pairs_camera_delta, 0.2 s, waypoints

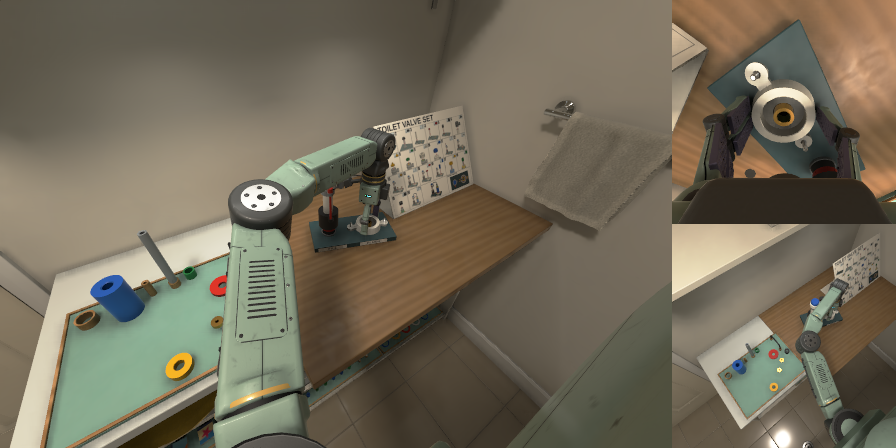R 99 -8 790, -1 77 64, -34 60 -72, 80. Base. Camera 1343, 0 -76 -64

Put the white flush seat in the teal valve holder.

position x=+0 y=+0 z=+0 rotation rx=+0.0 ry=-0.1 rz=+0.0 grip=+8
